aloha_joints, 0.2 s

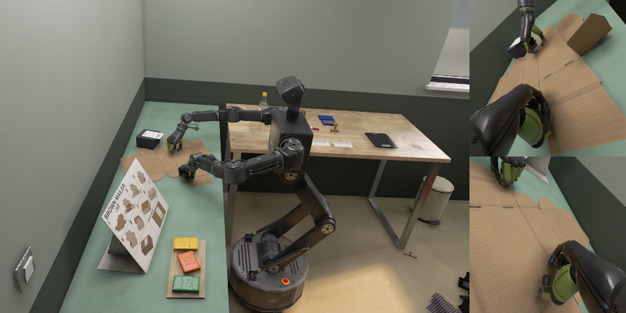R joints 70 36 -68 55 95 -59 -43, 636 -242 6, 0 0 -100, 62 78 0, 12, tips 17 28 106, 18 67 108, 6 44 75, -10 40 66, -22 39 60. L joints 86 31 -103 87 88 -37 -2, 538 41 0, 0 -1 -100, -53 85 -1, 0, tips 17 -40 103, 20 -51 105, 6 -44 68, -10 -41 60, -22 -41 54. Torso joints 403. Base. Camera 458 1694 1130, -8 -86 -50, -99 4 9
[1.495, 0.535, -1.805, 1.512, 1.536, -0.638, -0.026, 0.00, 0.017, -0.040, 0.103, 0.020, -0.051, 0.105, 0.006, -0.044, 0.068, -0.010, -0.041, 0.060, -0.022, -0.041, 0.054, 1.219, 0.633, -1.186, 0.956, 1.660, -1.032, -0.748, 0.13, 0.017, 0.028, 0.106, 0.018, 0.067, 0.108, 0.006, 0.044, 0.075, -0.010, 0.040, 0.066, -0.022, 0.039, 0.060, 0.403, 0.000, 0.000, 0.000]

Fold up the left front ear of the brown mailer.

[1.489, 0.530, -1.813, 1.509, 1.530, -0.640, -0.025, 0.00, 0.018, -0.040, 0.105, 0.020, -0.052, 0.107, 0.006, -0.044, 0.068, -0.010, -0.041, 0.060, -0.021, -0.041, 0.054, 1.225, 0.656, -1.237, 0.974, 1.660, -0.965, -0.677, 0.12, 0.017, 0.028, 0.106, 0.017, 0.067, 0.108, 0.006, 0.044, 0.075, -0.010, 0.040, 0.066, -0.021, 0.039, 0.060, 0.401, 0.000, 0.000, 0.000]
